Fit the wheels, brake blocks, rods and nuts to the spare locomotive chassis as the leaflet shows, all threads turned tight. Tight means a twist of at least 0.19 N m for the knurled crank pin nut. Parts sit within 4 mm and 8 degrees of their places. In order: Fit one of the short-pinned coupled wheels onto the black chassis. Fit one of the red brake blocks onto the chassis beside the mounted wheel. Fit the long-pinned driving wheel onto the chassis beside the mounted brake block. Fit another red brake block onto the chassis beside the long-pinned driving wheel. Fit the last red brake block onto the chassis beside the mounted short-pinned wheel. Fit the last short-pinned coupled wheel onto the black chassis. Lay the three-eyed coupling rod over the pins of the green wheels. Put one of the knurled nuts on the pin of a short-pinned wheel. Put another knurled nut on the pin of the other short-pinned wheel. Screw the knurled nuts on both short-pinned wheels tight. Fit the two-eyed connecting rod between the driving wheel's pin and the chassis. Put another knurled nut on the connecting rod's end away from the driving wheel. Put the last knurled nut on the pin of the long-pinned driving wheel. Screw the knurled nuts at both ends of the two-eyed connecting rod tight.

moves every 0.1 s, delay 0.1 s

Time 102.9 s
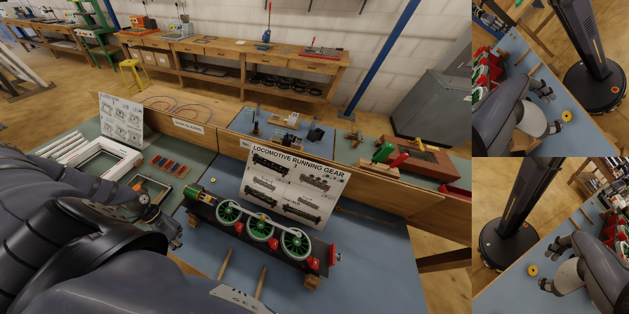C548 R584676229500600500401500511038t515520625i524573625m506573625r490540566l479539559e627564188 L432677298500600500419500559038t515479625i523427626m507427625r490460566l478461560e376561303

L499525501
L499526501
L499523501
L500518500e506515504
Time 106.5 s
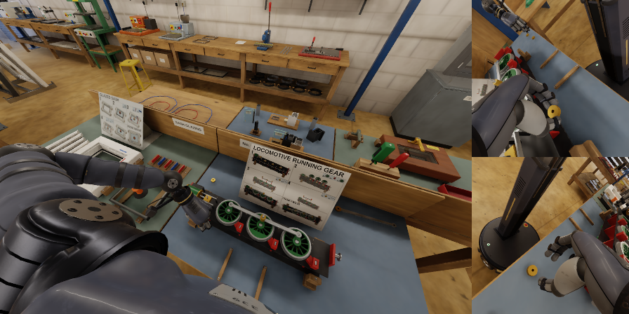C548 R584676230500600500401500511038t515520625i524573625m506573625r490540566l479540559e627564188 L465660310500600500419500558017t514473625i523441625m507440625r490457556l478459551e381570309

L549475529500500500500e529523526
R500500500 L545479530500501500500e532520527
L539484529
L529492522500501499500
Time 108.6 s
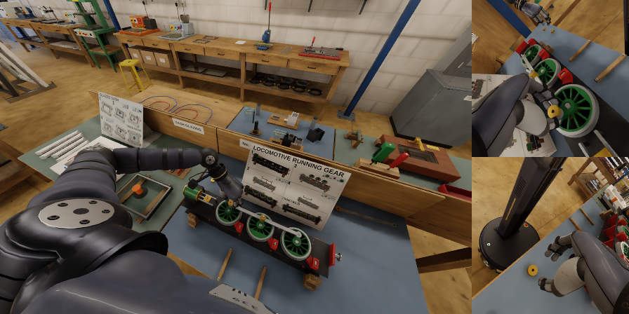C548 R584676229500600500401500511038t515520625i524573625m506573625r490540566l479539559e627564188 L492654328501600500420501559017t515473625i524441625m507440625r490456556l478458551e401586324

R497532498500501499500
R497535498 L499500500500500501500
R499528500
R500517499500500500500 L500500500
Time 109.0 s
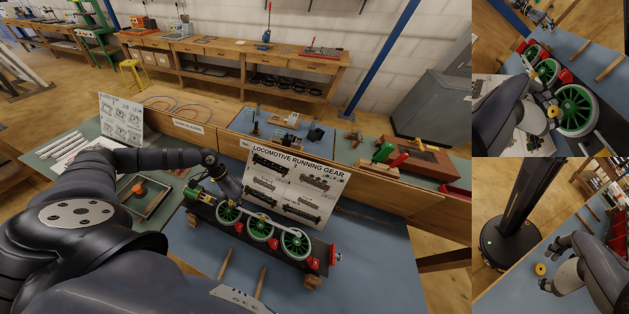C548 R583689229500600500401500511038t515520625i524573625m506573625r490540566l479540559e628573196 L491654328500600500419500559017t515473625i524441625m507440625r490456556l478458551e401586324

R500507499
hold
R499501500
Rt500505500i500496500m500496500
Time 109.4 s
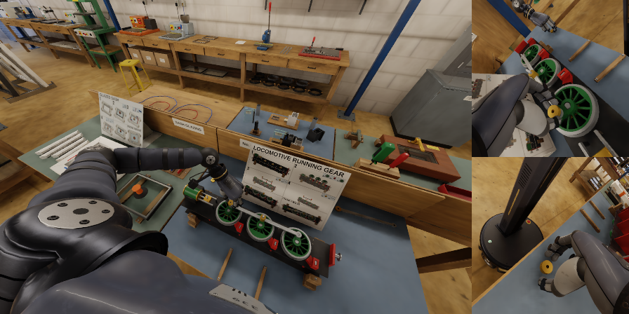C548 R584692229500600500401500511038t515520625i524573625m506573625r490540566l479539559e628575197 L492654328500600500419500559017t515473625i524441625m507440625r490456556l478458551e401586324

Rt500506500i500495500m500495500
Ri500495500m500495500
Rt500506500i500494500m500495500
Rt500506500i500495500m500495500
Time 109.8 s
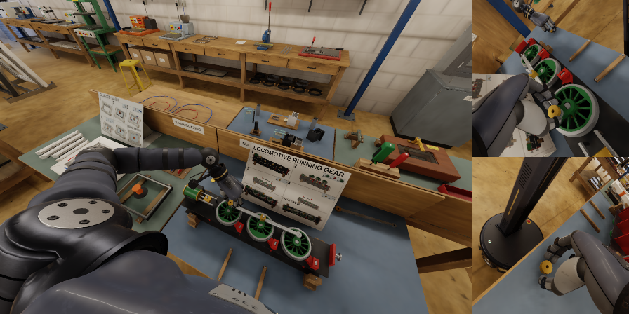C548 R584692229501600500401501511031t515523625i524568625m506568625r490540566l479539559e628575197 L492654328500600500419500559017t515473625i524441625m507440625r490456556l478458551e401586324

Rt500507499i500494500m500495500
Rt500508499i500494500m500495500
Rt500508499i500494500m500495500
Rt500501500i500499500m500495500
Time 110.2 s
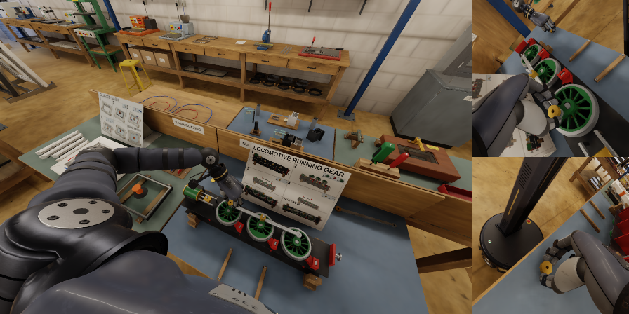C548 R583692229500600500401500511020t515527625i524562626m506561626r490540566l479539559e628575197 L492654328500600500419500559017t515473625i524441625m507440625r490456556l478458551e401586324

R501501499t501507498i499497498m500498498
Rt502514496i499494498m500496497r500500498l500500498
Rt502520494i498491497m500493496r500500497
Rt502518495r500500497l501500497
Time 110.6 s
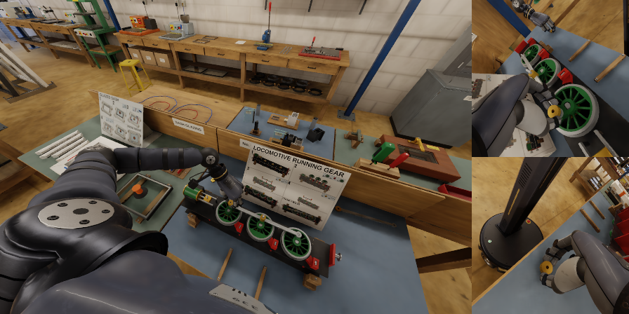C548 R584692229500600500401500511018t515529624i524561625m506561625r490540564l479540558e628575197 L492654328500600500420500559017t515473625i524441625m507440625r490456556l478458551e401586324

Ri498490497r500500497
Rm499492497r500500497l501501498
Rr500500497l500500498
hold
R500499500r500501497l500500498
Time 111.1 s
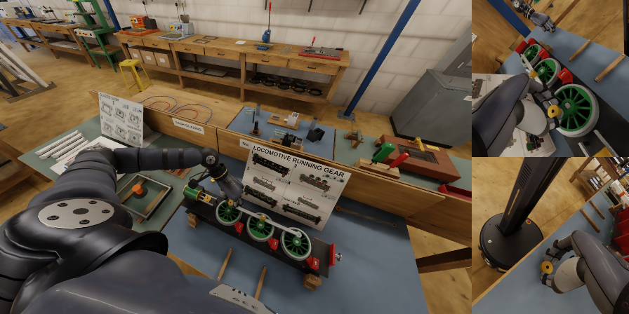C548 R584692229500600500401500511017t515529624i524561625m506561625r490540560l479540555e628575197 L492654328500600500419500559017t515473625i524441625m507440625r490456556l478458551e401586324

R500490500
R498479503500498500500
R495472514500489500500m500493497r500501498l500501498
R491469527500479500500
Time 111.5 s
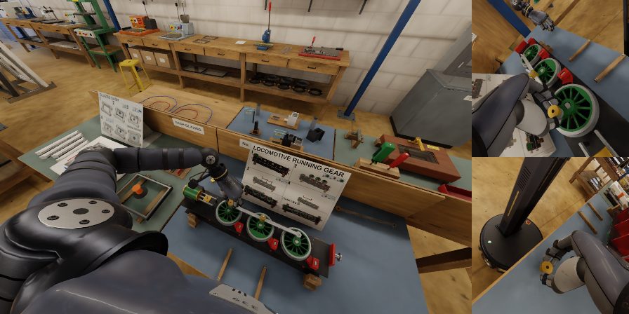C548 R583687229500600500401500510017t515529624i524561626m506560625r490541558l479540553e628572194 L492654328500600500419500559017t515473625i524441625m507440625r490456556l478458551e401586324

R489465537499471500500
R487463542499467500500r499502499l500501499e507497543
R486462545500466500500
R485463545500466500500
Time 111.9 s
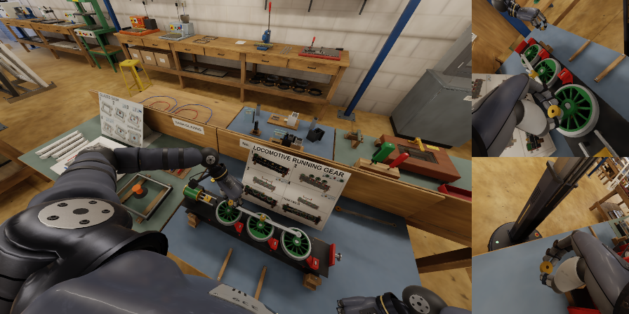C548 R579672244500600500405500470017t515529624i524561626m506560625r490542556l478541551e630570206 L492654328500600500420500559017t515473625i524441625m507440625r490456556l478458551e401586324

R484465545499466500500
R482468547499466499500e489495571
R480473549500465500500e480494576
R478477551500465500500
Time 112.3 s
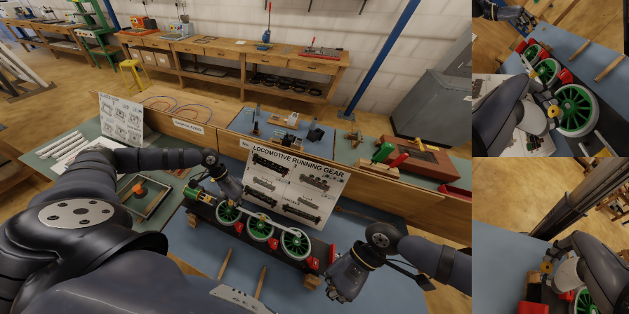C548 R570655267501600500438501421017t515529624i524561626m506560625r490543556l478542551e626568242 L492655328500600500419500559017t515473625i524441625m507440625r490456556l478458551e401587324

R475483551499465500500
R474488550500466500500
R476492545500471500500
R480495537500476500500e463496541
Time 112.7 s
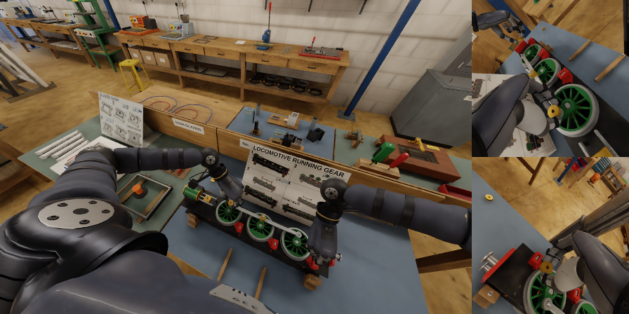C548 R560648289500600500486500401017t515529624i524561626m506560625r490543556l478542551e609568269 L492654328500600500420500559017t515473625i524441625m507440625r490456556l478458551e401586324

R488502523501484500500e475498525
R494507511501493499500
R498506503500498500500t501518495
R500502500500499500500 L500499499
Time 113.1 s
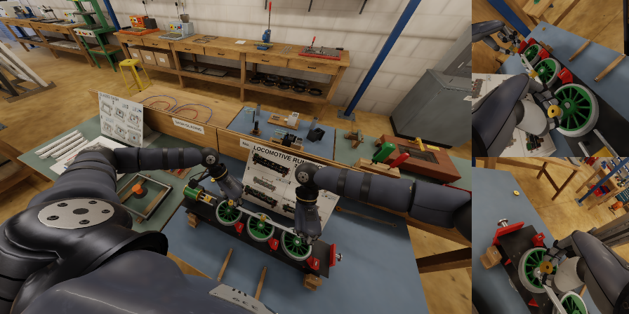C548 R555649298500600500506500400017t515529624i524561626m506560625r490543556l478542551e602567276 L492654328500600500420500559017t515472625i524441625m507440625r490456556l478458551e401586324

hold
hold
R499503499 L499500500
R498507499
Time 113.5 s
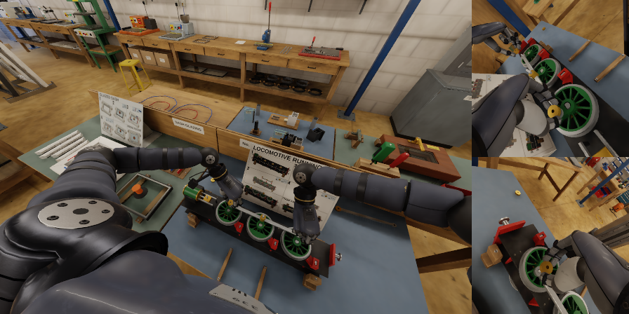C548 R555649298500600499507499400017t515529624i524561626m506561625r490543556l478542551e601568277 L492654328500600500419500559017t515472625i524441625m507440625r490456556l478458551e401586324

R499509499
R500508500
R500507500
R499505500
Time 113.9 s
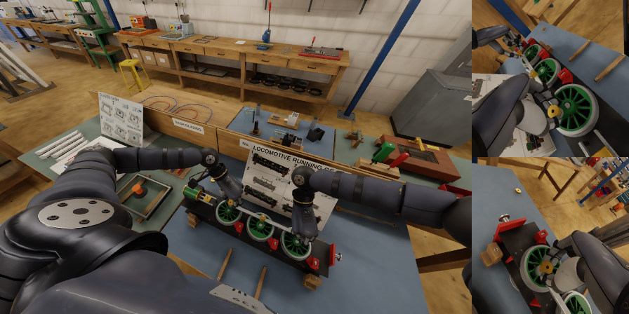C548 R555653298500600500507499400017t515529624i524561626m506561625r490543556l478542551e600570277 L492654328500600500419500559017t515472625i524441625m507440625r490456556l478458551e401586324

hold
R500500499
hold
hold
R500501500501500500500t501519494 L500502499t502480494i499510497m499511495
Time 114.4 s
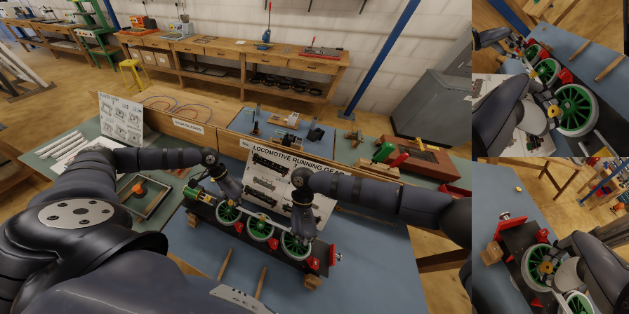C548 R555654298500600500507500400017t514529624i524561626m506560625r490543556l478542551e600571277 L492654328500600500419500559017t515472625i524441625m507440625r490456556l478458551e401586324

R500502500t501520493i499490496m500492497 L500504499t502485496i499507498m499509496
Ri499489496 Lt501495499i499502499m500503499
Lt500501500i499499500m500499500
R500500500 Lt500502500i500497500m501497500
